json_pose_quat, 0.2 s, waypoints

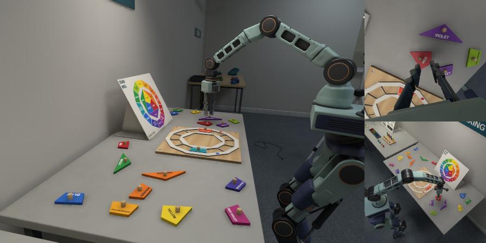R 630 -101 82, 0 0 -100, -47 -88 0, 32. Base. Camera 159 1180 427, 43 -85 -29, -89 -46 4
{"arm": {"position": [0.630, -0.101, 0.082], "rotation": [0.002, 0.970, -0.245, -0.002], "gripper": 0.032}, "base": [0.000, 0.000, 0.000]}

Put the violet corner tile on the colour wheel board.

{"arm": {"position": [0.646, -0.156, 0.075], "rotation": [0.003, 0.992, -0.123, 0.002]}}
